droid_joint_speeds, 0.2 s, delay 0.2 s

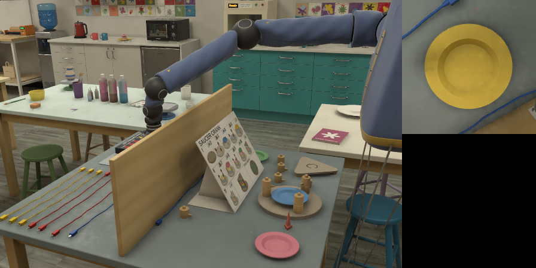R joints 90 -5 -125 51 -62 22 -78, 934 107 83, -1 0 -100, -65 -76 1, 152, tips 0 -92 177, 15 90 178, -15 91 178. Torso joints 785. Base. Camera 228 1478 786, 33 -88 -34, -94 -34 -2

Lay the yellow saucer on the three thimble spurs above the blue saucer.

[-0.20, -0.10, -0.12, -0.31, 0.10, 0.05, -0.12, 0.02, 0.000, 0.025, 0.000, 0.000, -0.026, 0.003, 0.000, -0.028, 0.001, -0.001, 0.000, 0.000, 0.00]
